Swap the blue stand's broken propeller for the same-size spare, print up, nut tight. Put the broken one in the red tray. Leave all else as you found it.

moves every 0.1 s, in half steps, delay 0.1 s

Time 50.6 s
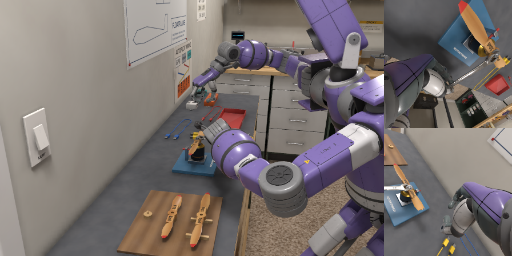C520 R512597582500600500405500470011t518528607i518565608m507544574r490540566e601562620 L535618530543504590508400501000t516460624i524447625m506447624r490462558e551597419

L488500503
L490500502
L490502502
L492500502
L494500501
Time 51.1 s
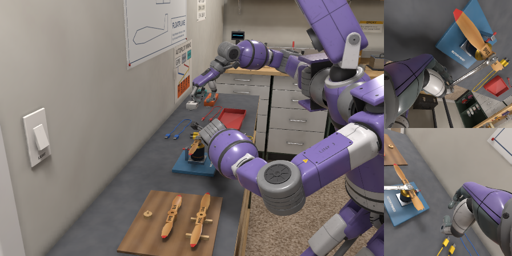C520 R512597582500600500405500470011t518528607i518565608m507544574r490540566e601562620 L533619530543504590508400501000t516460624i524447625m506447624r490462558e550597421

hold
L500500500
hold
hold
hold
hold
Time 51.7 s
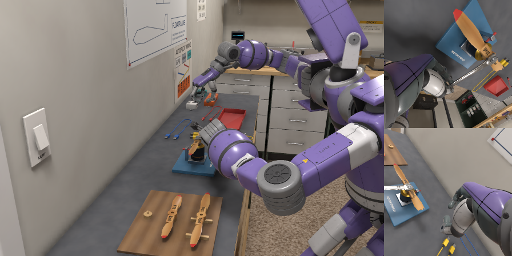C520 R512597582500600500405500470011t518528607i518565608m507544574r490540566e601562620 L533619530543504590508400501000t516460624i524447625m506447624r490462558e550597421

hold
L501500504500494500500
L504500509500490500500
L507498513500486500500
L508500517500482500500
L511500520500478500500
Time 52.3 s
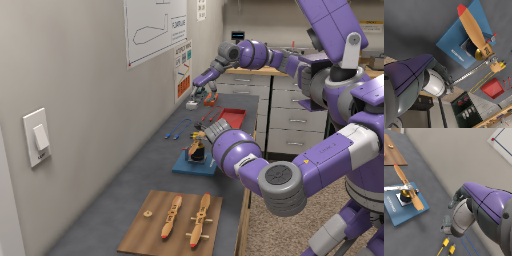C520 R512597582500600500405500470011t518528607i518565608m507544574r490540566e601562620 L534618532536504593508400502000t516460624i524447625m506447624r490462558e551597420

L512500528500476500500
L512500534500474500500
L512500536500472500500
L510500539500468500500
L509500541500464500500
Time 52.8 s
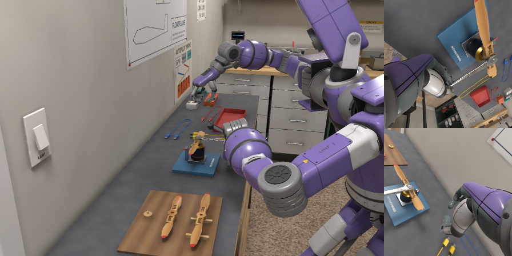C520 R512597582500600500405500470011t518528607i518565608m507544574r490540566e601562620 L536619539513505599507400504000t516460624i524447625m506447624r490462558e551598420

L507500543500464500500
L505500542500462500500
L501500541502464500500
L500498537502466500500
L498498529500472500500
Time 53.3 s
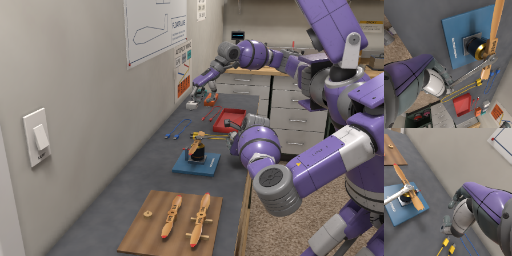C520 R512597582500600500405500470011t518528607i518565608m507544574r490540566e601562621 L536619549481504598506400505000t516460624i524447625m506447624r490462558e551605431

L498500521500478500500
L499500513
L499500504500496500500
hold
hold
Rt500502499i500498499 L500500498500502500500
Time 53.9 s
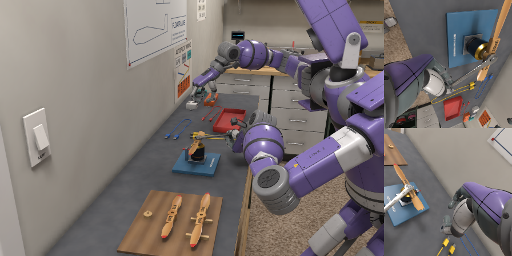C520 R512597582500600500405500470011t518528607i518565608m507544574r490540566e601562620 L535618553468504595505400506000t516460624i524447625m506447624r490462558e553609440

Rt500504498i501496498m500500497r500500498 L499500496500504500500
Rt500501499i500499499m499500500r500499500 L501500496500504500500
Rt500503499i500498499m500500499r500500499 L501500496500504500500
Rt499499501i499501501m500500502r500500501 L504500501500504500500e495492497
Rm500500501 L511496506
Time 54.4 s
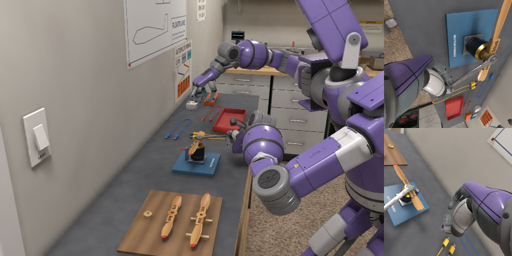C520 R512597582500600500405500470007t518531605i518563607m506544573r490540565e601562620 L535619552470504595505400506000t516460624i524447625m506447624r490462558e553609438

Rt500499501i500501501 L521492512
L525484513
L522466495500504500500
L512456469500508498500
L495468428499514496500
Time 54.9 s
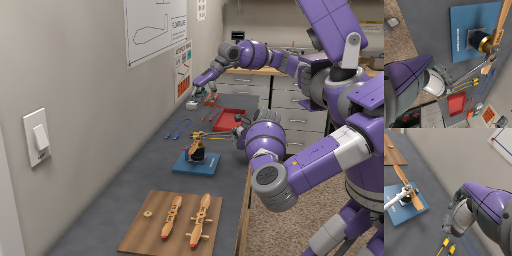C520 R512597582500600500405500470008t518531606i518563608m506543574r490540566e601562620 L540614553472504596505400506000t516460624i524446625m506447624r490462558e551607440

R499500496500504500500 L476480391501520496500e511460371
R499502486500518500500 L466490372503522497500e529454350
R498504472500538500500 L466490370503520497500
R497508458502562498500 L466492370503518497500
R492510446500578498500 L470492371505516497500
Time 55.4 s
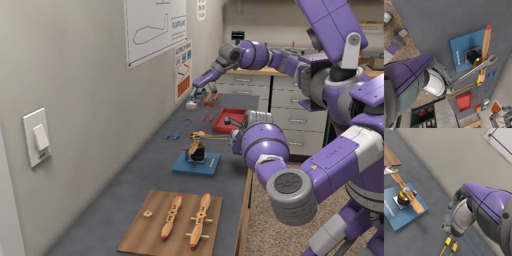C520 R511597579500600500401500483008t518531606i518563608m506543574r490540566e600562620 L535609527488504599502400505000t516460624i524446625m506447624r490462558e555597410

R491510439500590502500 L473494367
R491508439500592502500 L483494373500500498500
R493506448502576502500 L492496397498494498500
R496504464502554500500e408508454 L498498427498492498500
R498506472502546498500e428500460 L501500440498492500500
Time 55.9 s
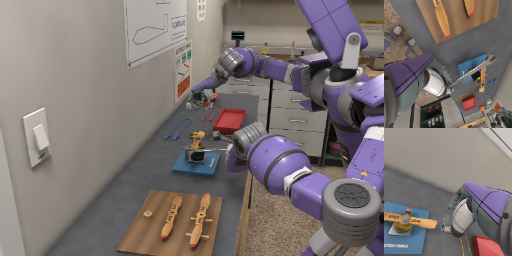C520 R509600565499600499416500554008t518531606i518563608m506543574r490540566e572566613 L530608495492503600500400503000t516460624i524446625m506447624r490462558e574589386

R498506470500544498500e433486455 L502500442498492500500
R496508464500546498500e439452456 L502500436498488500500
R494506464500550500500e442424449 L503500430498486500500
R495502466502556500500 L506498425498484498500
R496504464502558500500 L505498419498484500500
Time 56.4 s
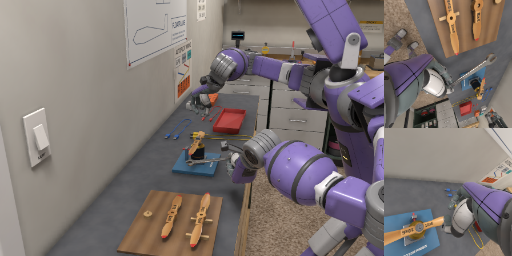C520 R508601556500600499446501584008t518531606i518563608m506543574r490540566e555558602 L530608478483505598499400505000t516460624i524446625m506447624r490462558e588584376

R496510454500568500500e446434420 L507500400498480500500
R495516450500572500500e449444415 L507500382500474502500
R496530462500552500500e463468434 L509502371502472502500
R498546482500526500500e480490463 L510502375504474501500
R499546496e491490479 L509500381505476503500
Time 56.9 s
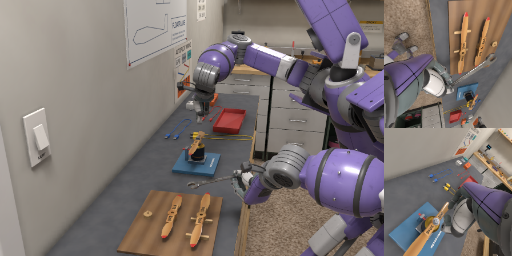C520 R507605545500600500499500600008t518531606i518563608m506543574r490540566e542544583 L530608449463505593498400505000t516460624i524446625m506447624r490462558e612571369

R500536500e495494487 L508500394505478503500
R500518500500500500500e499494494 L505500417505482503500
L503502446505488503500
L500500473
hold
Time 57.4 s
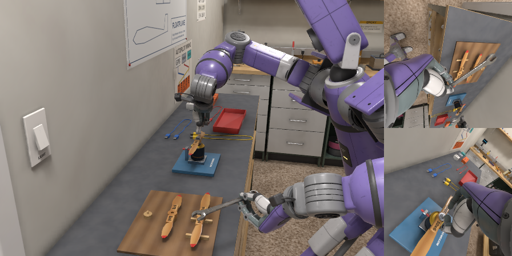C520 R507613545500600501504499600008t518531606i518563608m506543574r490540566e540542580 L531607425447500585500400500000t516460624i524446625m506447624r490462558e627560369

hold
R500502500 L500500500
R500514500
R500524500498500500500
R500530500
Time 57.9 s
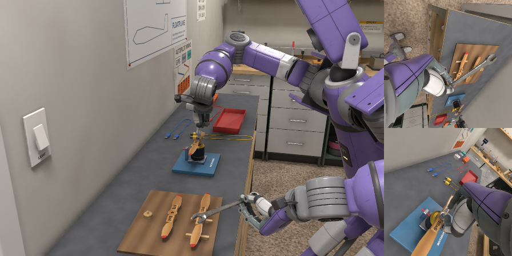C520 R507615545500600500504500600008t518531606i518563608m506543574r490540566e540543580 L531607424446500584500400500000t516460624i524446625m506447624r490462558e628560369

R500526500
R500518500
hold
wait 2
Rt500505500i501495500
hold
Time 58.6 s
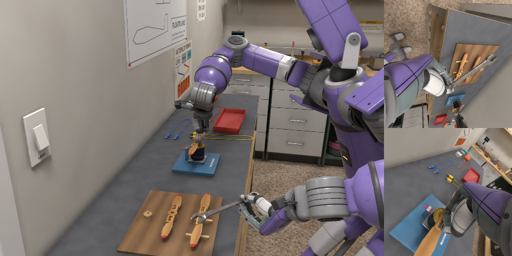C520 R507619545500600500504500600008t518531606i518563608m506543574r490540566e539546580 L531607424446500584500400500000t516460624i524446625m506447624r490462558e628560369

Ri500495500
Rt500498499i500499499
R500500502t500501498i500497498m500500499r500500499
Rt501505497i501494497m500500497r500500497
Rt501507497i501493497
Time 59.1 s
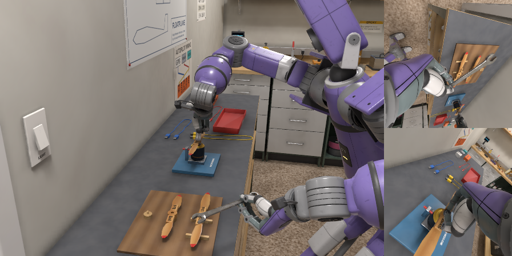C520 R507619545500600500504500600003t518533606i518559607m506543573r490540565e539546580 L531607424446500584500400500000t516460624i524446625m506447624r490462558e628560369

Ri501495497m500500497r500500497
R500500500500498498500i501494497m500500497r500500497
R500500500500494498500t500504498i500496498m500500497
R500500502500482500500t500503499i500497499m500500497r500500497
R500500502500464502500m500500497r500501498
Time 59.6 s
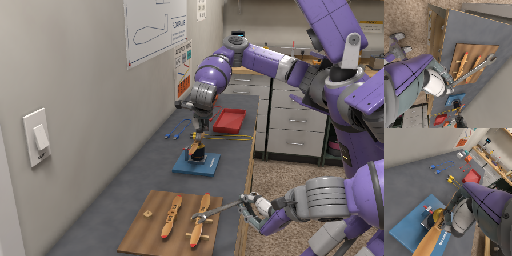C520 R507619545501600499501501600003t518533606i518559608m506544568r490540561e540546580 L531607424446500584500400500000t516460624i524446625m506447624r490462558e628560369

R498500502500440500500r500501498e521488530
R498502502500420500500t500504498i501496498m500501498r500501499
R498502502500404500500m500501498r500501499
R498502502498392500500t500505498i501495498m500501498r500501498
R498502502498388500500t499506498i501495498e576544594
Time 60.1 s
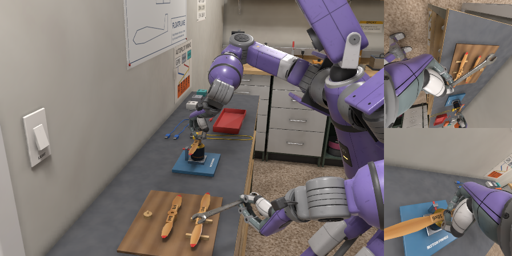C520 R506619545501600500438501578003t519534606i519558607m506545564r490542558e546545589 L531608423446500584500400500000t516460624i524446625m506447624r490462558e627560369

R498502502498384500500i501494497m500500499r500501499
R497502503500388502500t499507497r500501499
R497502503500392502500
R497502503498398500500
R497502503498410500500
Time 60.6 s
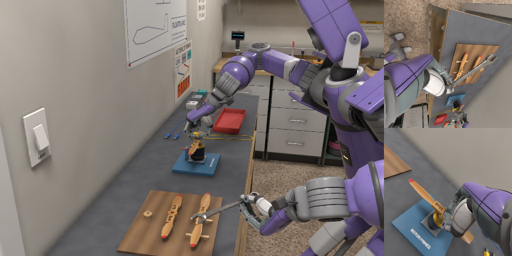C520 R506619545501600500401501487002t518534606i519558608m506545563r490543556e568555610 L531607424446500584500400500000t516460624i524446625m506447624r490462558e627560369

R497502503498416502500
R497502503498418500500
R496502501498418500500
R496502501498420500500e482510494
R496502501498416500500e468520486 Le502504500
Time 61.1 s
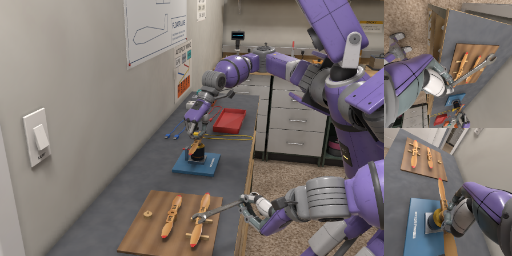C520 R506619545500600501438500422002t518534606i518558608m506545563r490543556e574558614 L531607424446500584500400500000t516460624i524446625m506447624r490462558e627560369

R496502501498408498500e452524476 Le500500500
R498502498498400498500
R498502498498392500500
R500502498500386500500
R500502498500386498500i501492496e417500428
